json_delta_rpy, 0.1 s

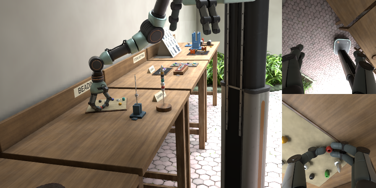R 389 -467 8, 0 0 -100, 97 25 0, 9, tips 0 -16 130, 12 12 131, -12 10 131. L 411 362 448, 0 0 -100, 0 -100 0, 126, tips 0 75 145, 12 -74 147, -12 -74 147. Base. Camera 819 946 501, -41 -87 -28, -90 44 -7

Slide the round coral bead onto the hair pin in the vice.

{"right": {"position": {"x": 0.0, "y": 0.1, "z": 0.9}, "grip": 0.00, "index": {"index_x": 0.0, "index_y": -1.1, "index_z": -0.7}}}
